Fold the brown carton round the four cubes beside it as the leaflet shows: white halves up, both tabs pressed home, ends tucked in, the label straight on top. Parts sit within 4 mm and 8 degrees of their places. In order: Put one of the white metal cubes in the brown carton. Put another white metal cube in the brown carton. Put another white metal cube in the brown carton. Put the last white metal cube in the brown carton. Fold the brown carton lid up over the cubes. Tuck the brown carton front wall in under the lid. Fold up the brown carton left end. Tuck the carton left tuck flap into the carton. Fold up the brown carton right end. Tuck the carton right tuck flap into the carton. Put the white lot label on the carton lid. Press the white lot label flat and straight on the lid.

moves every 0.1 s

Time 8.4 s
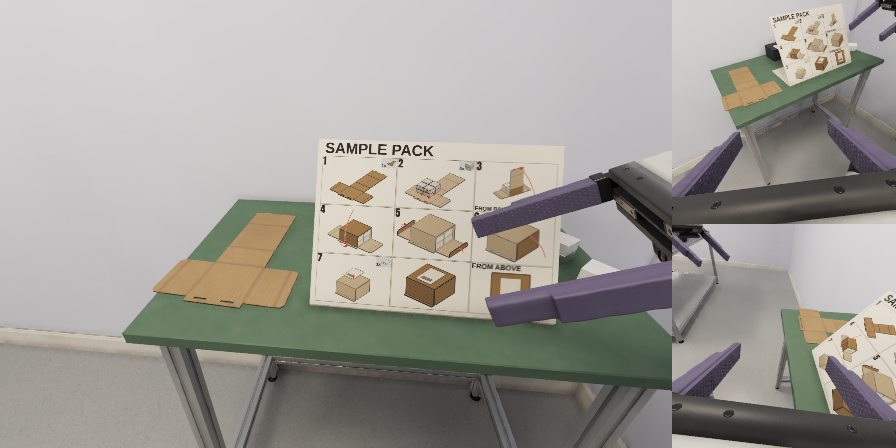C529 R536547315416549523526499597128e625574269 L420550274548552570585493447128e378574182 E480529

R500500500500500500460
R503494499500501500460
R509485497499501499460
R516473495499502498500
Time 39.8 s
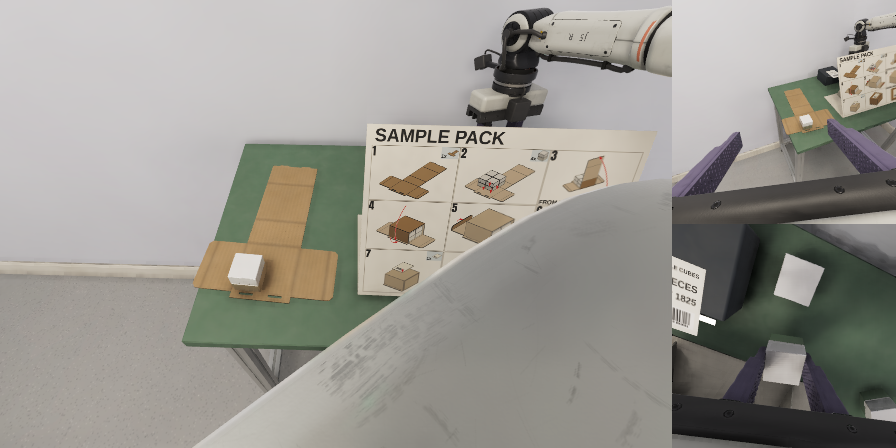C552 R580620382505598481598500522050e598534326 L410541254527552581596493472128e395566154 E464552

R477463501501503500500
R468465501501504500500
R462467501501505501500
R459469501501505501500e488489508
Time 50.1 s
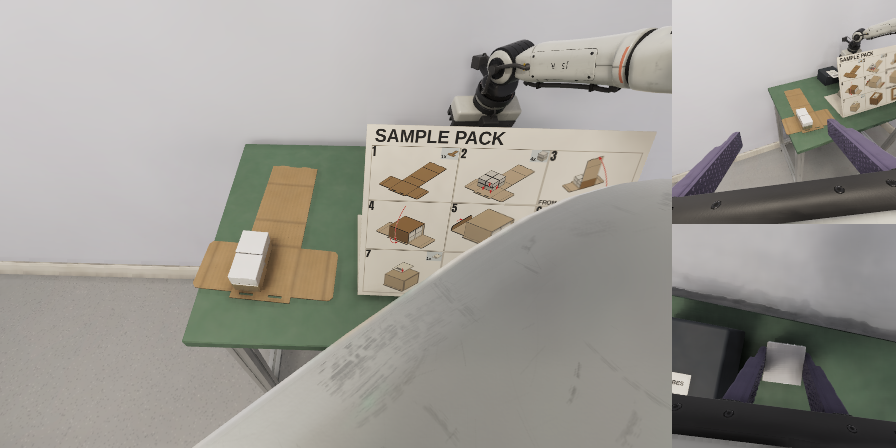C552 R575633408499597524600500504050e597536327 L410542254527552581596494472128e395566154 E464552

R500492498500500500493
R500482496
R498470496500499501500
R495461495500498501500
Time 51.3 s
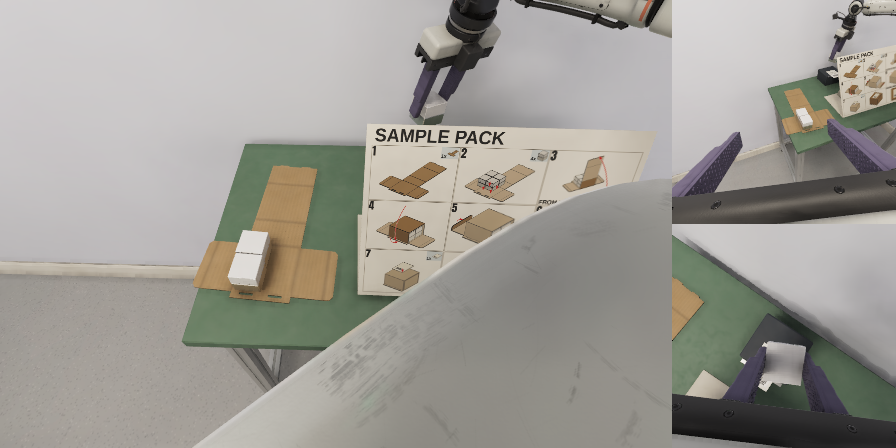C552 R547597402490597522591500542050e597528326 L410541254527552581596494472128e395566154 E464552

R449492487500485500500
R447496485500486500500
R447498485499486500500e475490513
R447500484499486500500
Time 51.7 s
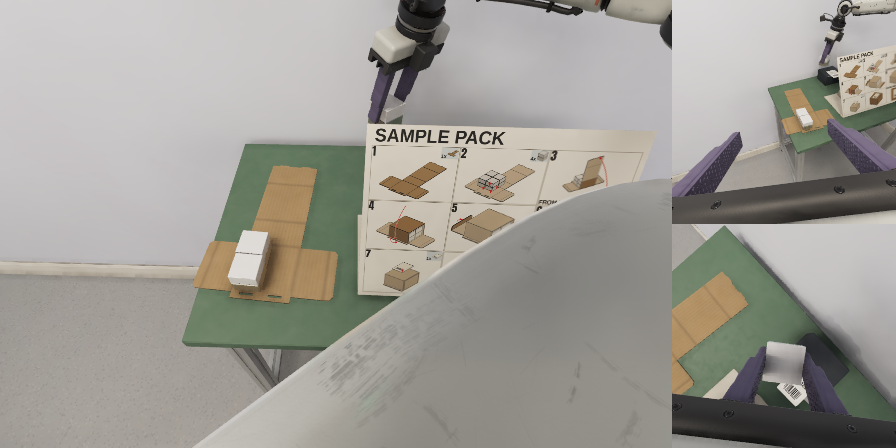C552 R521595395486597518578500563050e588524332 L410542254527552581596494472128e395566154 E464552

R447500485500487501500
R448500483500486500500
R451501481500486500500
R454503479500487501500
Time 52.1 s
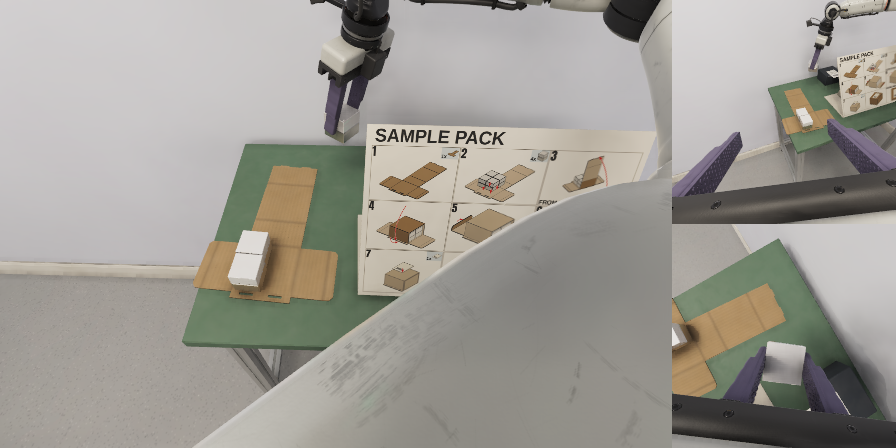C552 R499596387483597515563500578050e575522337 L410542254527552581596493472128e395566154 E464552

R459505475500487501500e478497506
R464507472500486500500e481496504
R468509468500486500500
R473511464499487500500
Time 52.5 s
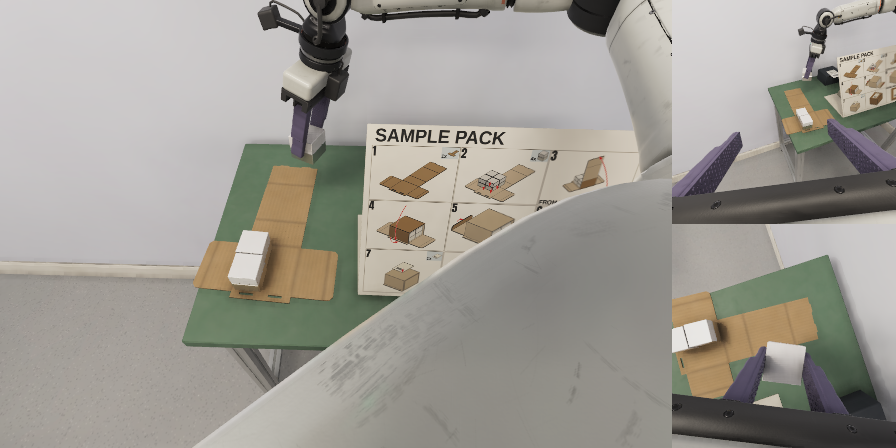C552 R484600374480597511546500589050e566522339 L410542254527552581596493472128e395566154 E464552

R477514461500487501500
R482516459500487501500
R486518455499487501500
R490519452499487501500
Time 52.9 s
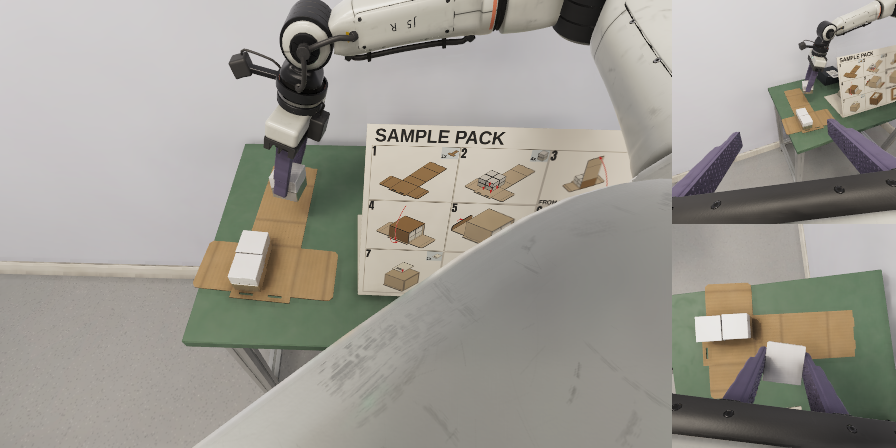C552 R476608355477597506527500596050e564524339 L410541254527552581596493472128e395566154 E464552

R492520451500487501500
R493519452500488500500e492503502
R495515463500491500500e491500501
R497510476499494500500
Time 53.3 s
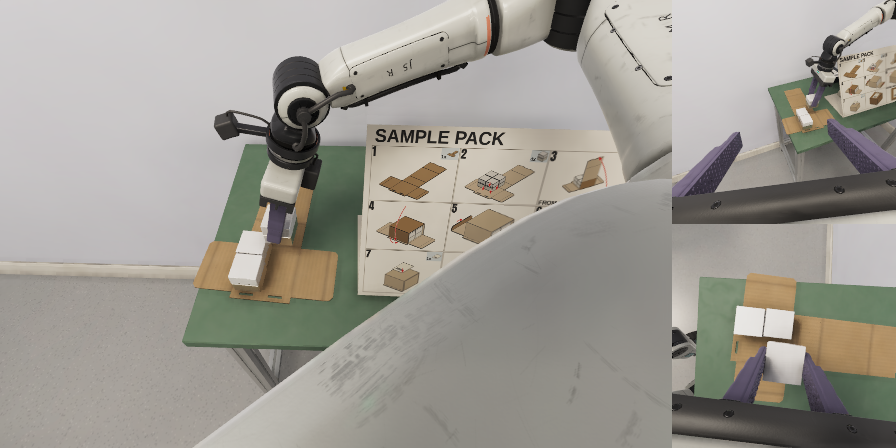C552 R474615337476597503512500599050e561525340 L410541254527552581596493472128e395566154 E464552

R499504488499497500500
hold
hold
hold
R500503500
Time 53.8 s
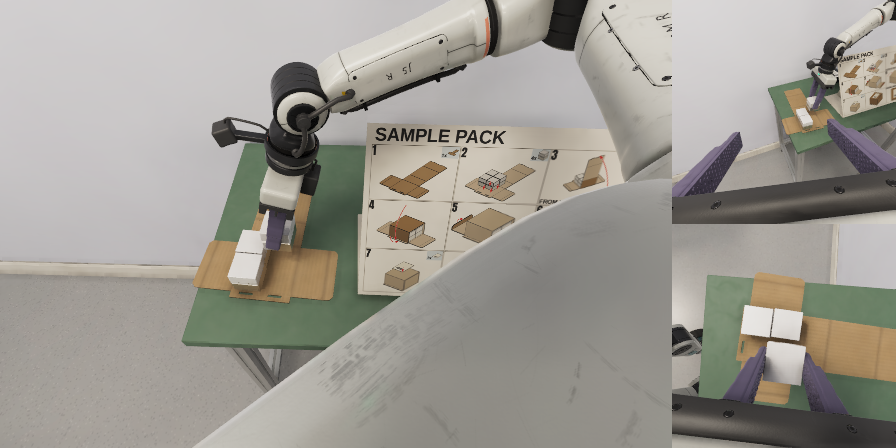C552 R473616335476597502510500599050e560525340 L410541254527552581596493472128e395566154 E464552

R500507500
R500512500
R500516500
R500520500
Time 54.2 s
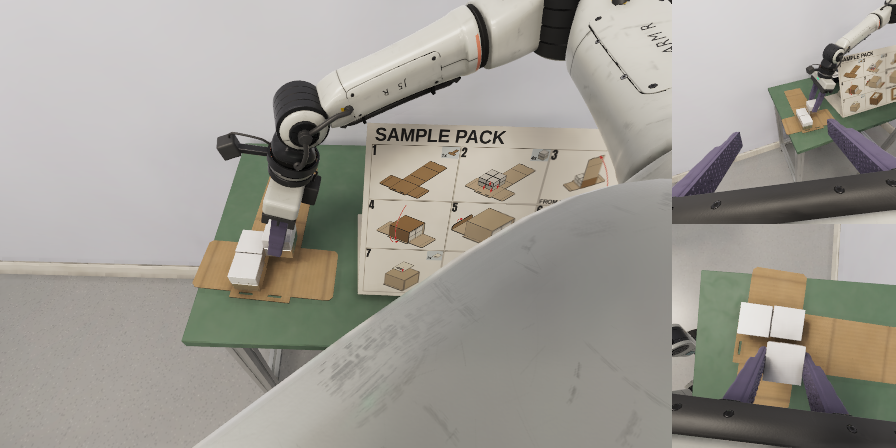C552 R473622335476597502510500599050e559528340 L410541254527552581596493472128e395566154 E464552

R500522500
R499519500
R499515500
R499510500
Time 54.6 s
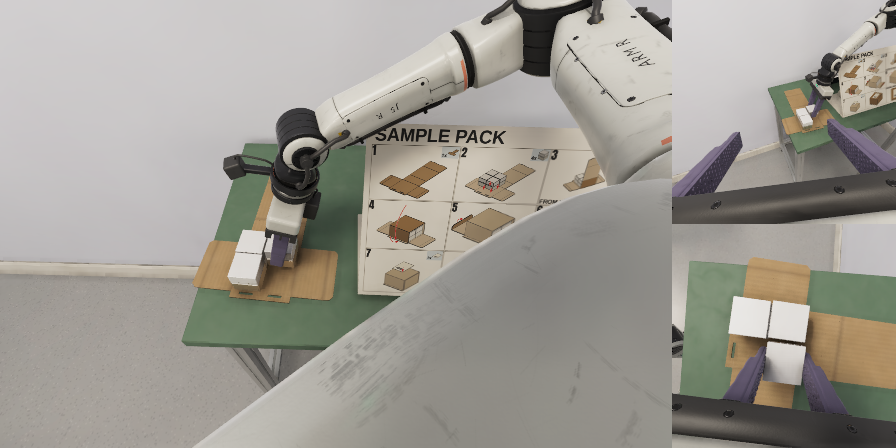C552 R473630335476597502510500599050e557532341 L410541254527552581596493472128e395566154 E464552

R499505500
hold
hold
R500499500
hold
R500500500500500500512
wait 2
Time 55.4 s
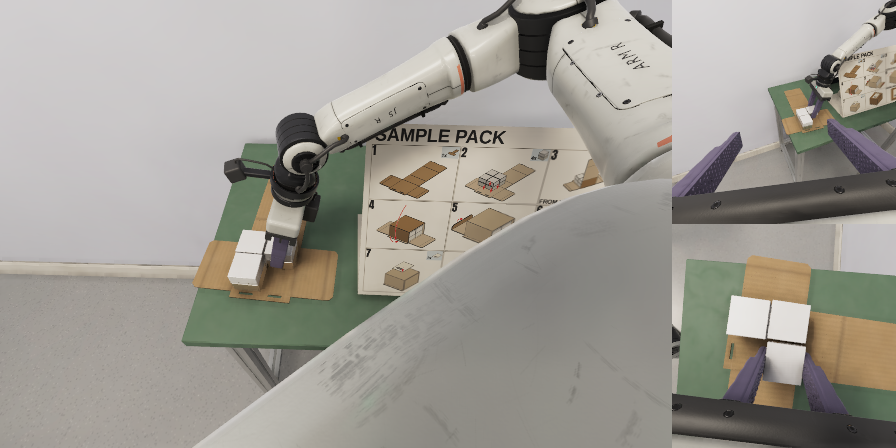C552 R473632335476597502510500599050e556533341 L410541254527552581596493472128e395566154 E464552

hold
hold
hold
R500499500500500500512
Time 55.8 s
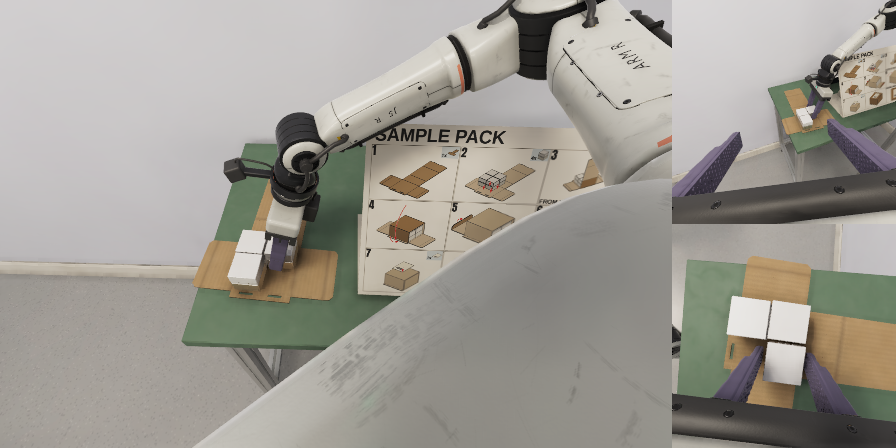C552 R473631335476597502510500599062e556533341 L410541254527552581596494472128e395566154 E464552

R500492500
R500483500
R501475503
R503470509500500500510e507483498
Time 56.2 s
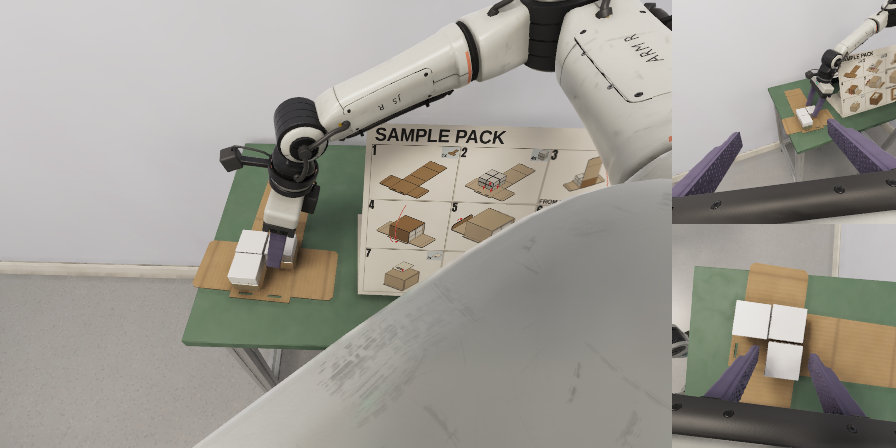C552 R473625336476597502510500599074e558530341 L410541254527552581596493472128e395566154 E464552

R506473522500502499500e509485498
R509479535500503498500
R512485545499504497500
R513487550499505497500
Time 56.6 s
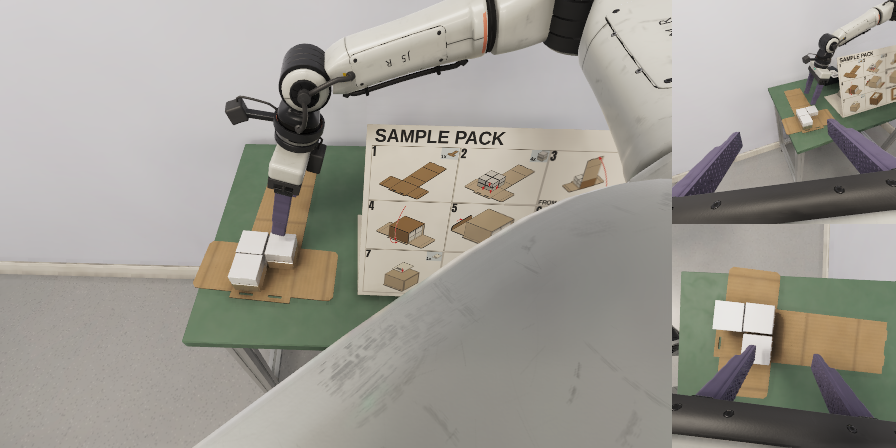C552 R476615350478598503514500599084e562526340 L410542254527552581596494472128e395566154 E464552

R513488552500505497500
R514488552501505497500
R516489550501505497500
R517489547500504498500
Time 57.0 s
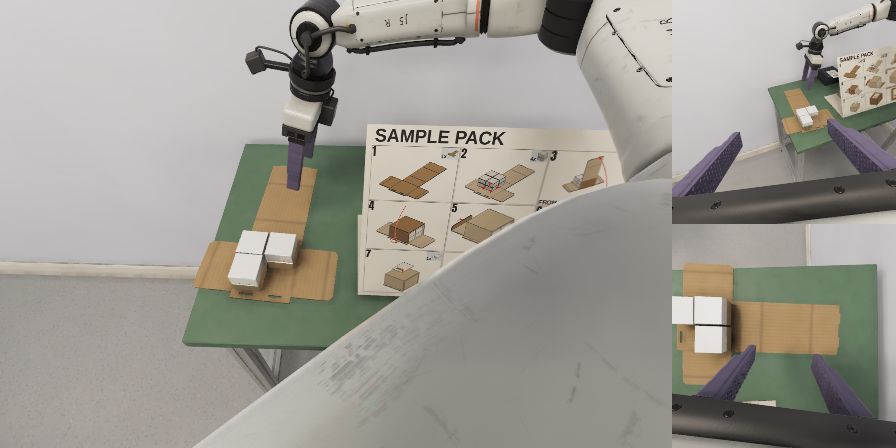C552 R482610372483598504522500598084e561527340 L410542254527552581596493472128e395566154 E464552

R521490542500504498500
R525491537501505499500
R529492531502505499500e508498499
R533493527502505499500e512496498
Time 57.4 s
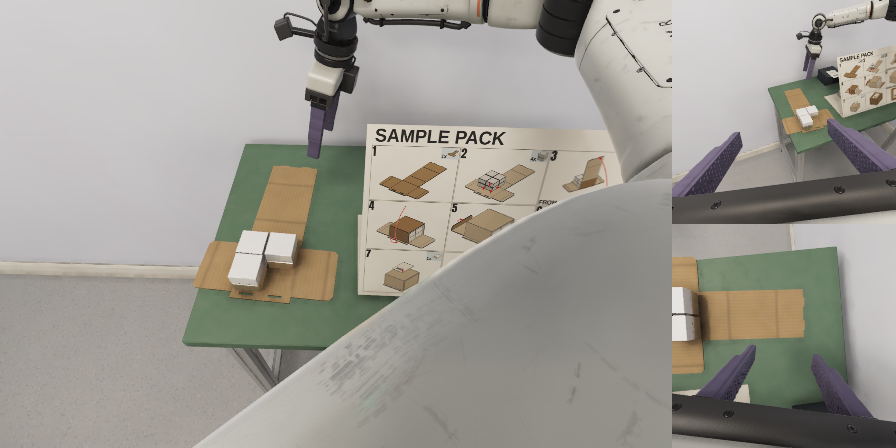C552 R493606389485599505528499596084e562527340 L410542254527552581596494472128e395566154 E464552

R537494521501504500500e520498496
R542496516501504501500e528500494
R546497510501505501500
R549497505501505502500
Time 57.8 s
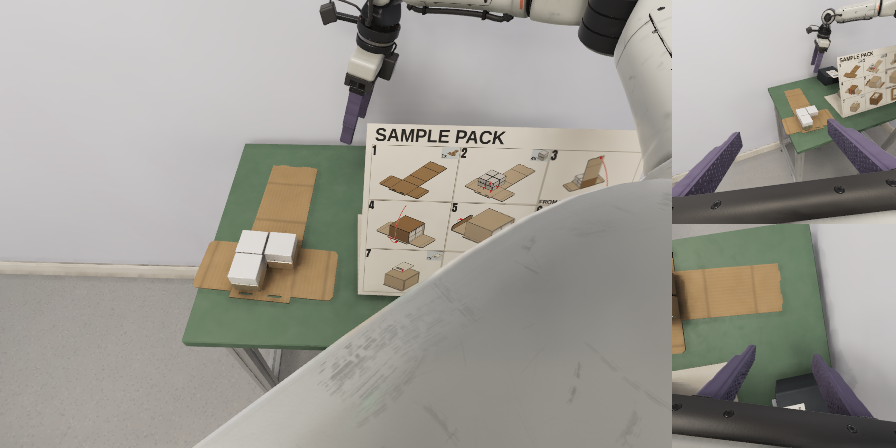C552 R511604396484598508534498594084e573526338 L410541254527552581596493472128e395566154 E464552

R551498501502504502500
R553499500502504502500
R554498499501504502500
R554499498501504502500
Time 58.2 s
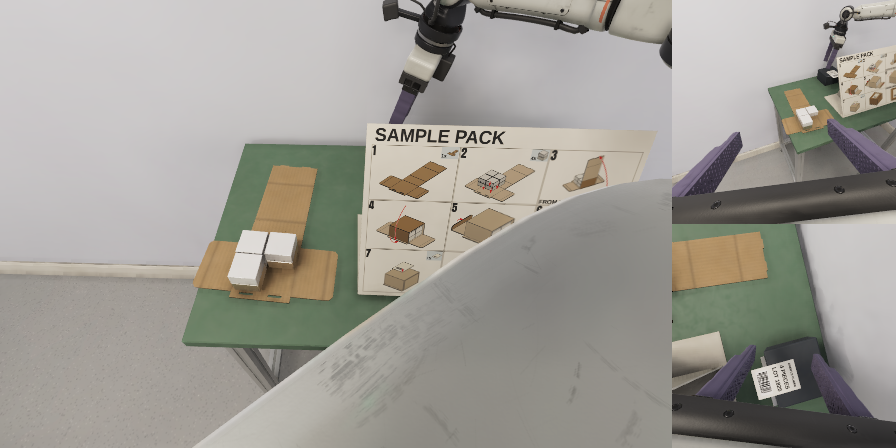C552 R534603397481598511540497591084e592529330 L410541254527552581596493472128e395566154 E464552

R554499498501504502500
R554499499501504502500
R554499499501504503500
R554499498501504503500
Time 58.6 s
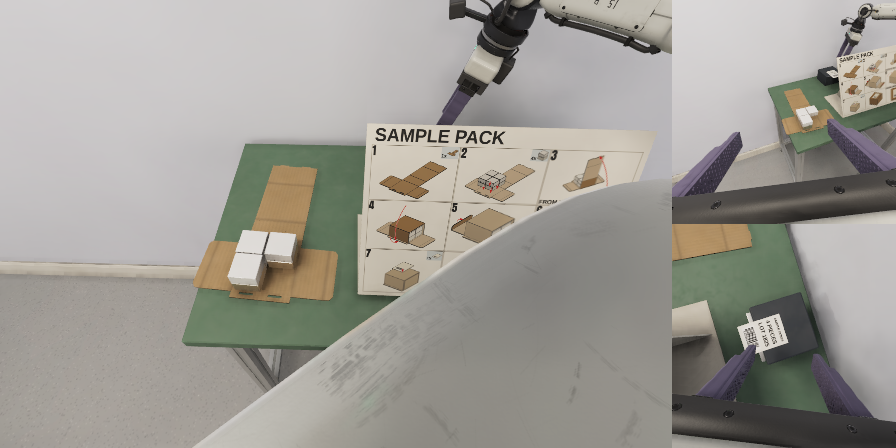C552 R558602396478596515546497589084e606533319 L410541254527552581596493472128e395566154 E464552

R554499498501504502500
R554498499501504502500
R555499499501505502500
R554499498501505502500
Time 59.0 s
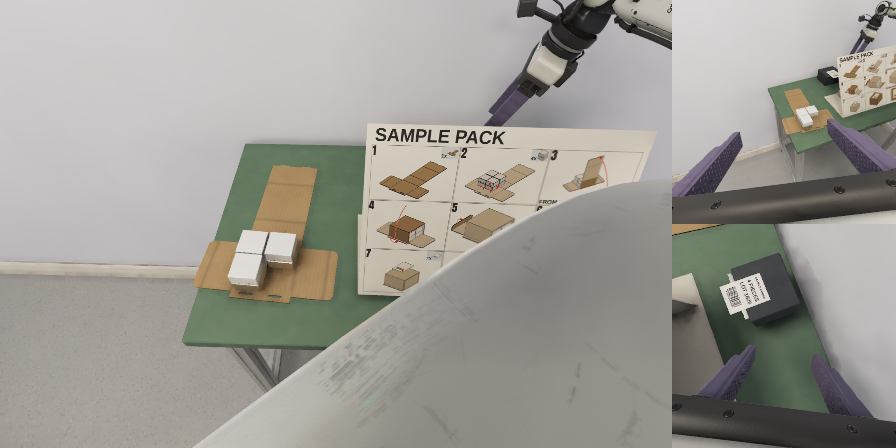C552 R582601396475595518552498586084e614536310 L410541254527552581596493472128e395566154 E464552

R553500497501504502500
R552500497501504502500
R550502493501505502500e507508488 Le500500501
R548505489501506501500
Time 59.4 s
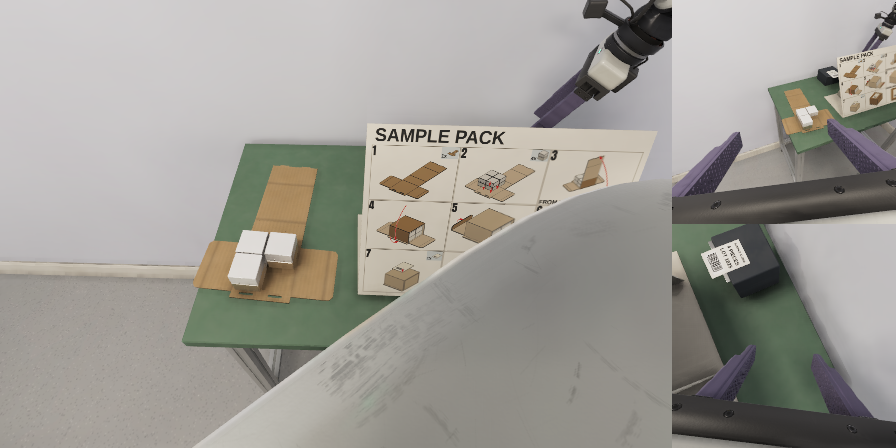C552 R605602394473594521557498582084e618538305 L410541254527552581596493472128e395566154 E464552

R545507486502507501500
R542509481501507502500
R539511477501507502500
R536513474501508502500e510513472
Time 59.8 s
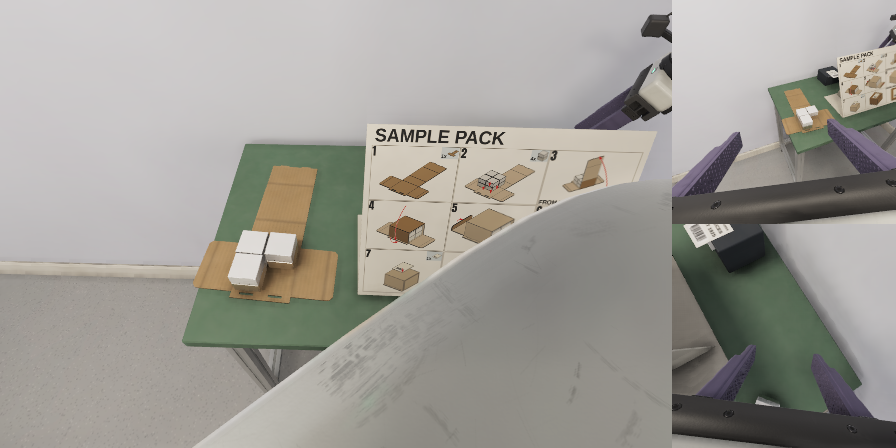C552 R623605386472593526565499576084e622542296 L410542254527552581596494472128e395566154 E464552

R533516469501509502500e510517467
R530519465501509502500
R527520462501510501500
R525520462501510501500
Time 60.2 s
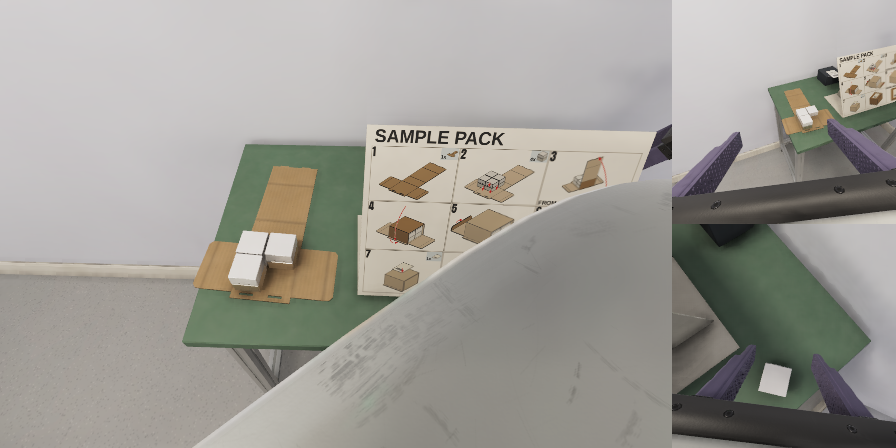C552 R637614371474591531576499565084e627549280 L410542254527552581596494472128e395566154 E464552

R519516470501507501500
R512511480500505501500
R505505491
hold
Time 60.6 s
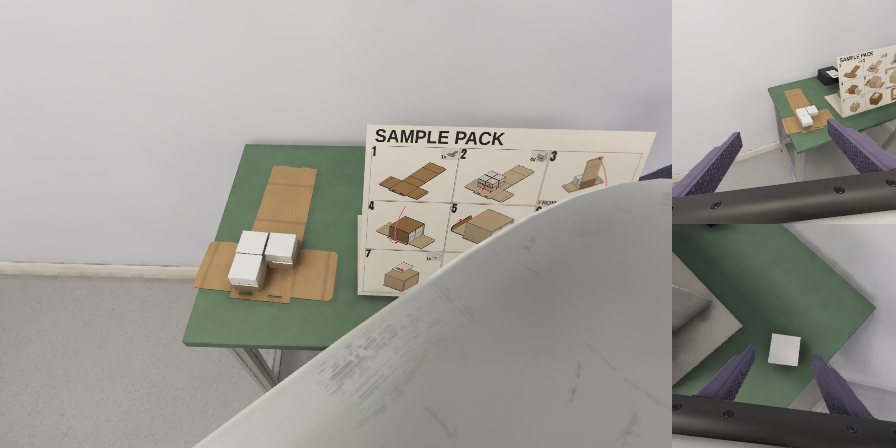C552 R643619362475591534581500559084e628551271 L410542254527552581596493472128e395566154 E464552

R500500500
hold
R500501500
R499506502
R497512505500500500480e498508506
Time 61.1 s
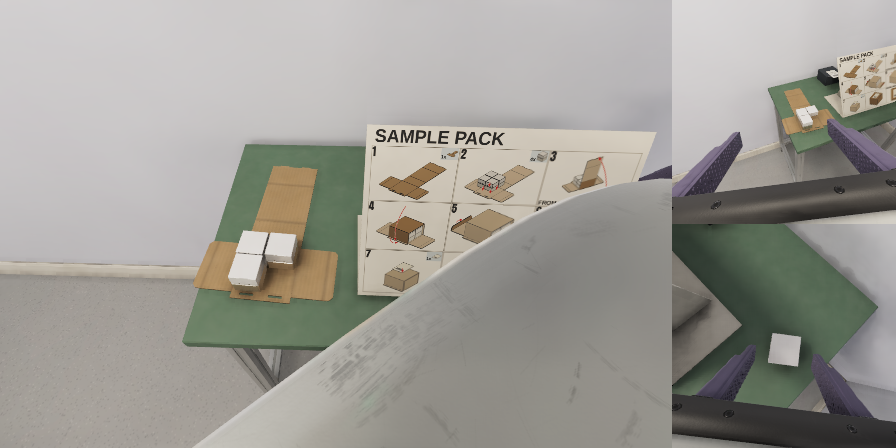C552 R643621362475591534581500559084e628551272 L410542254527552581596494472128e395566154 E464552

R495517508
R495520508500499500500
R496521506
R496520505
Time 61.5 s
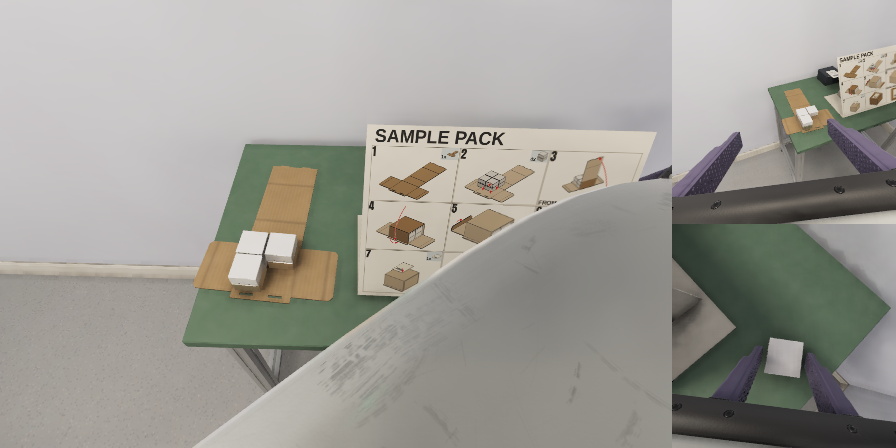C552 R641629365475591533580500560064e626555275 L410542254527552581596493472128e395566154 E464552

R497514504
R498508503
R499504501
R500502500
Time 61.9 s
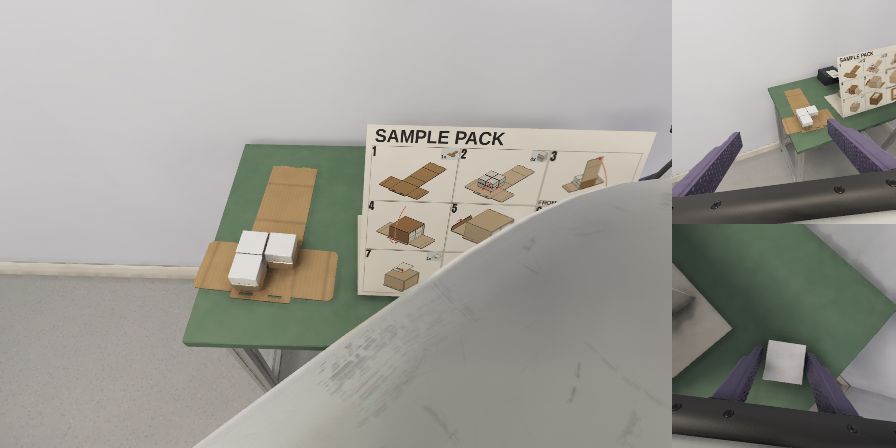C552 R640633366475591534580500560064e625556277 L410542254527552581596494472128e395566154 E464552

hold
R500500500500500500479
hold
hold
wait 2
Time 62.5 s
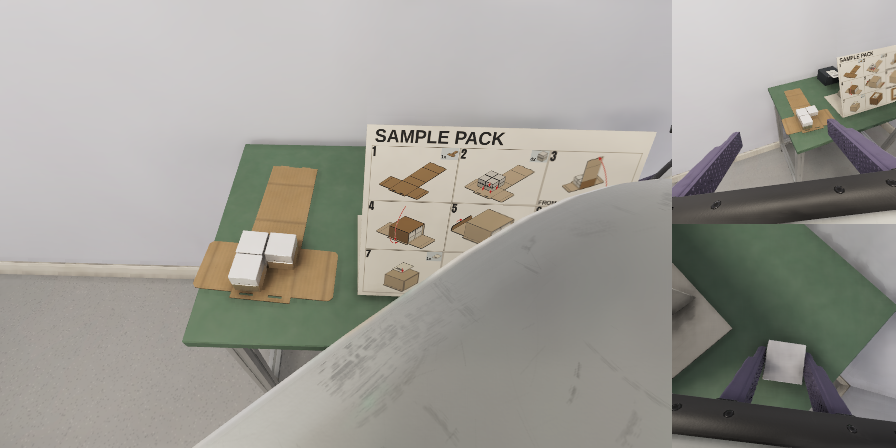C552 R640633366475591534580500560054e625556277 L410542254527552581596493472128e395566154 E464552

hold
hold
R500500500500500500493
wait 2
R500491500
R500481500
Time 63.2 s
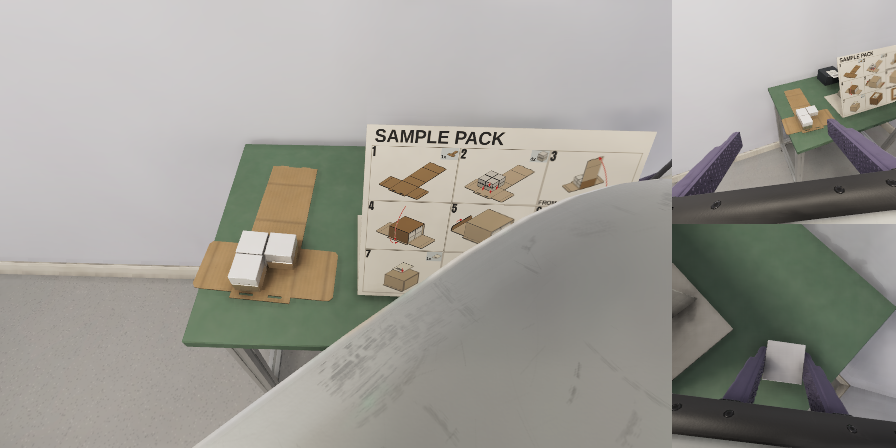C552 R640632366475591533580500560050e626556277 L410542254527552581596494472128e395566154 E464552

R498471503
R493466507e502492499
R486468516500498500500
R479475524500496500500
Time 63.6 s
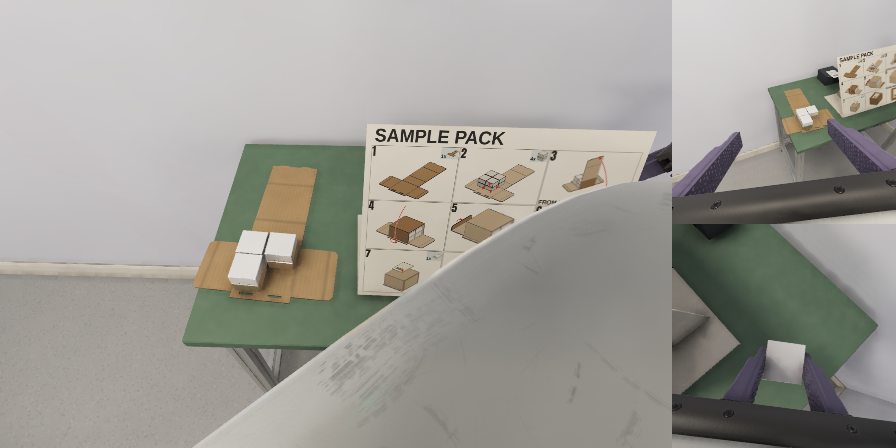C552 R637618370475591533580500560050e627551277 L410542254527552581596494472128e395566154 E464552

R471480533500495500500
R467484537500495500500
R465486539501495500500e491490535
R464486539501495500500e488491536
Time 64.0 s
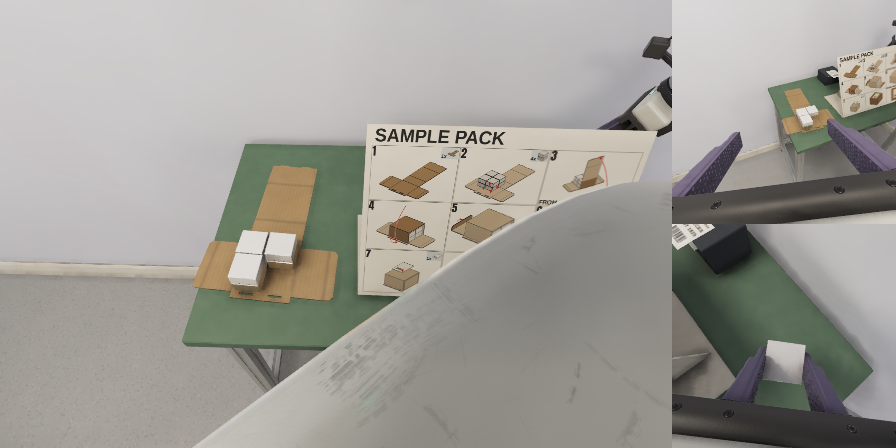C552 R621610387472591531574500567050e624546291 L410541254527552581596494472128e395566154 E464552

R463485536501495500500
R462485532500495500500
R461487526500495499500
R459487522500495498500
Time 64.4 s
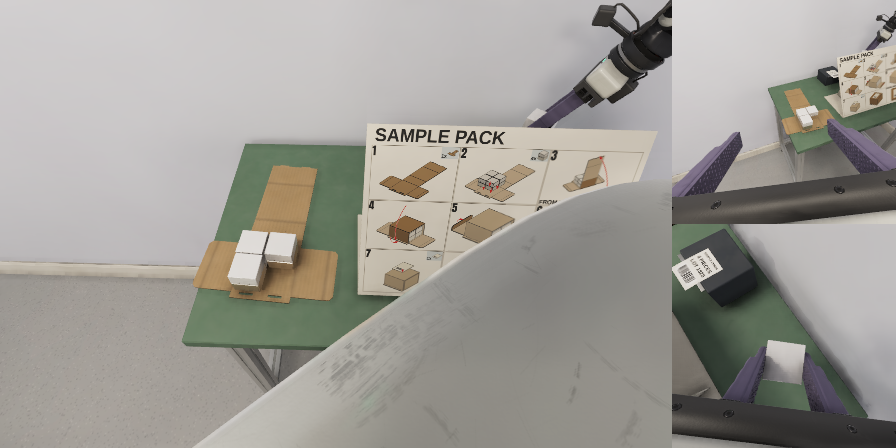C552 R604605400470591528569500573050e617540305 L410541254527552581596494472128e395566154 E464552

R458487515499494498500
R456487510499494499500
R454488504499494498500
R453488499499494498500
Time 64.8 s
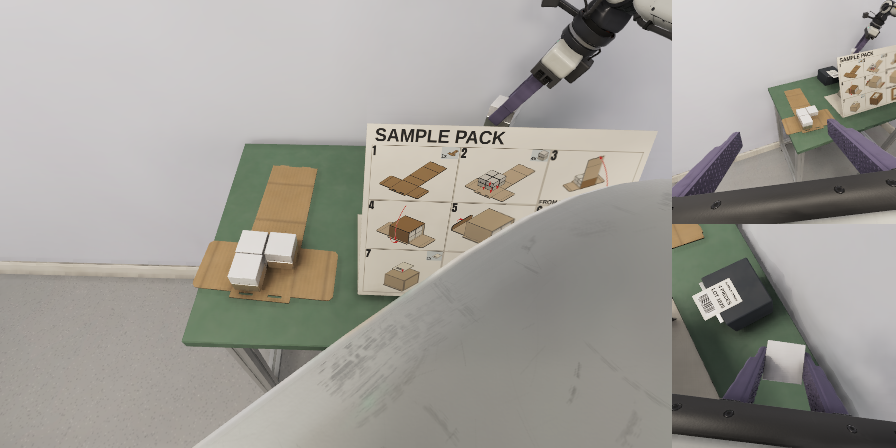C552 R584600404471593524562499579050e612536312 L410541254527552581596494472128e395566154 E464552

R451488493499494498500
R450489489498494497500
R449488487498494497500
R449489485498493497500
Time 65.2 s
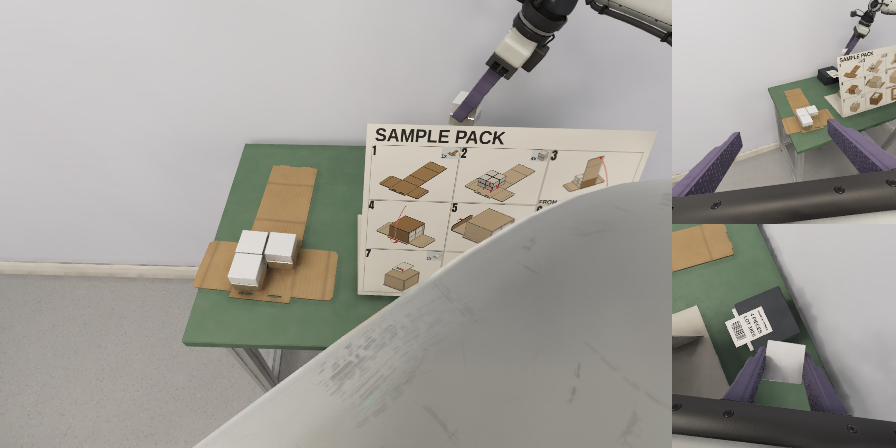C552 R562595399474595519554498584050e609533316 L410541254527552581596493472128e395566154 E464552

R448489484498493497500e486488513
R448489484498494496500e483485515
R448488485498494497500e480485517
R449489485498494497500e477486518
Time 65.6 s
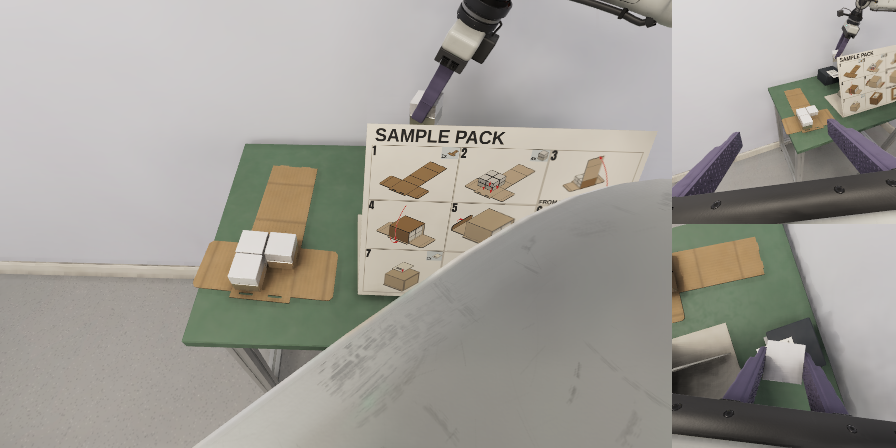C552 R539591392478596514546498589050e602528322 L410541254527552581596493472128e395566154 E464552

R449488485498494497500e473484519
R449489484498493497500e470484519
R449489484498493497500e467484518
R449489485498494497500e463483517
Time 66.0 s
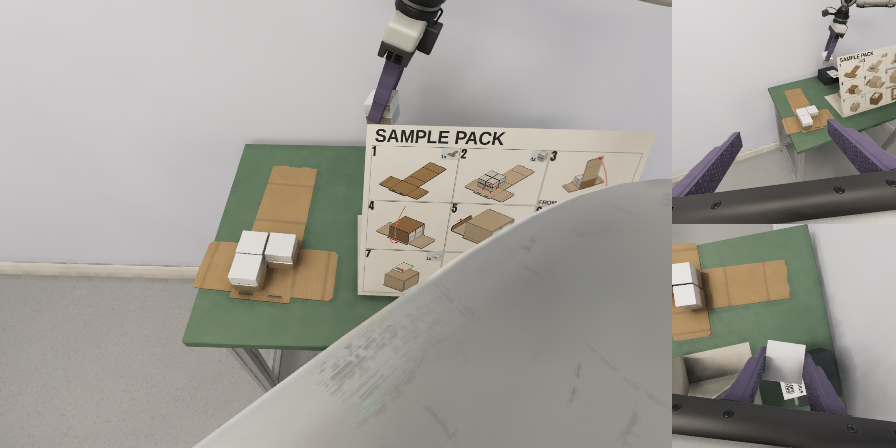C552 R517587385482598509537498593050e589521330 L410542254527552581596494472128e395566154 E464552

R450489485498494497500
R451491483499494497500
R454495480499494498500
R459498478499495499500
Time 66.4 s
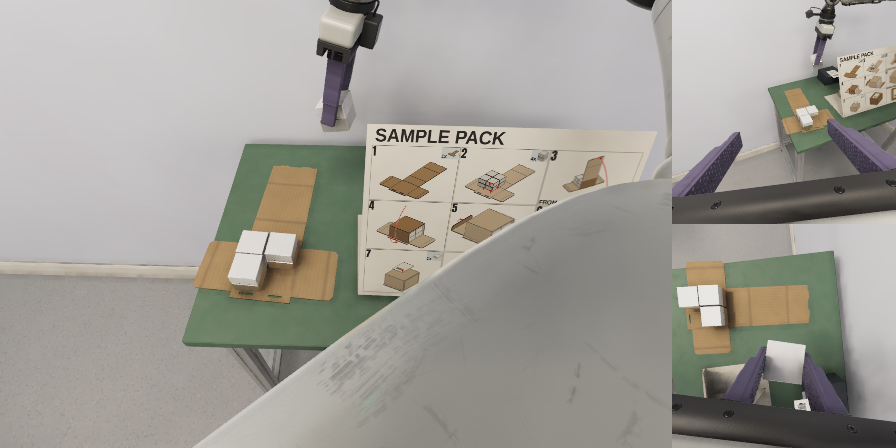C552 R498584378486599506529499596050e573515336 L410542254527552581596493472128e395566154 E464552

R464502475499495501500
R467505472500495502500
R472510469500495503500e489498502
R476514466500496504500
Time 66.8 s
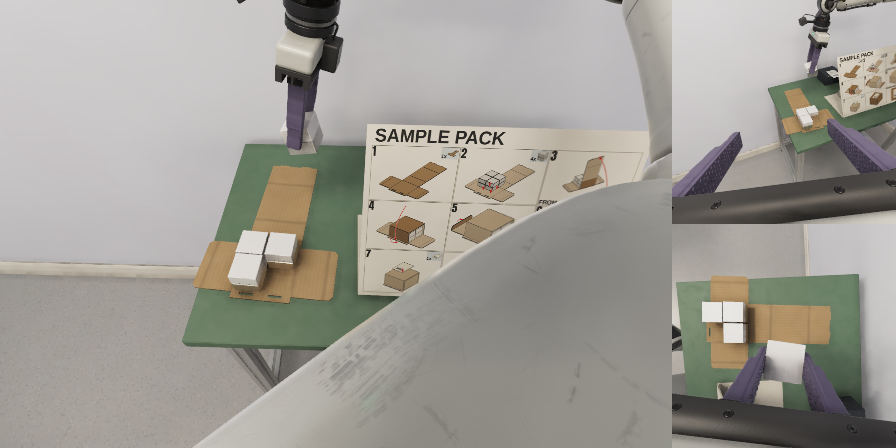C552 R484587366484599504522500598050e565514337 L410542254527552581596494472128e395566154 E464552

R480518463500496505500
R485522460500496506500
R489525458501497507500
R491528456501497507500
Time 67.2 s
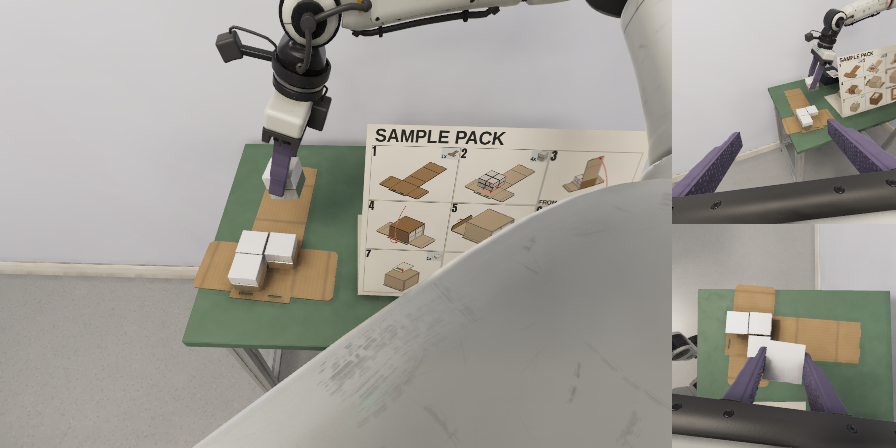C552 R476598346474596505516500599050e567517338 L410542254527552581596493472128e395566154 E464552

R492529455501497508500
R492529455500497508500e501508501
R492528455500497508500e495510502
R493526457501497507500
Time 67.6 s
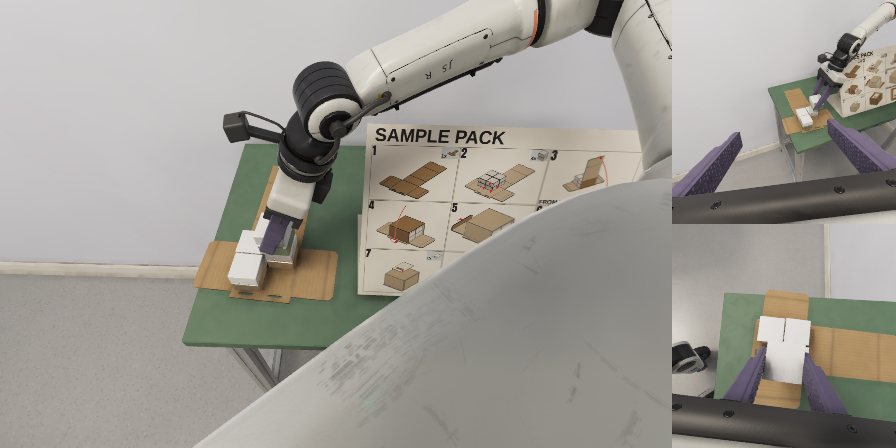C552 R473611326462592505512500599050e568522338 L410541254527552581596493472128e395566154 E464552

R495520465501497506500
R496513477500498504500
R498506489
hold
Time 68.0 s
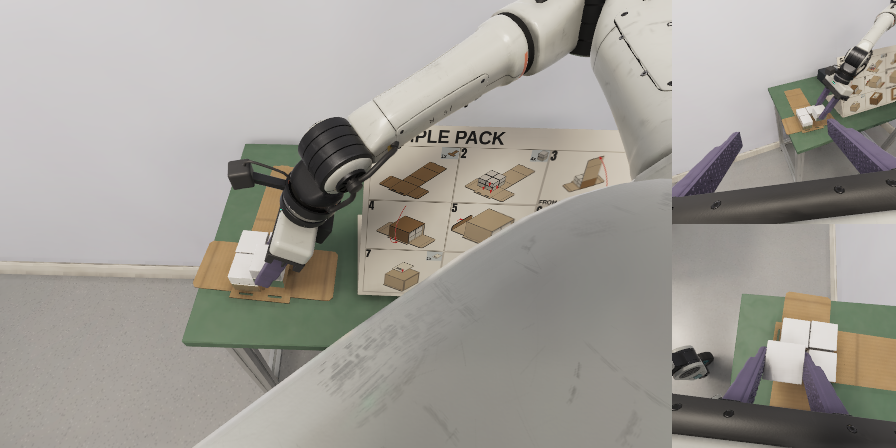C552 R471616318458591504510500600050e565527340 L410542254527552581596493472128e395566154 E464552

hold
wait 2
R500503500
R500507500
R500512500
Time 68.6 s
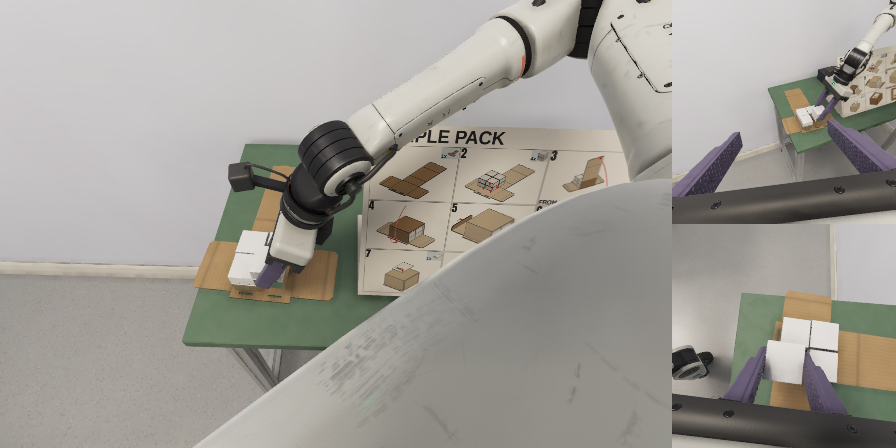C552 R471618318458591504510500600050e565527340 L410542254527552581596493472128e395566154 E464552

R500516500
R500520500
R500522500e492510501
R499520500
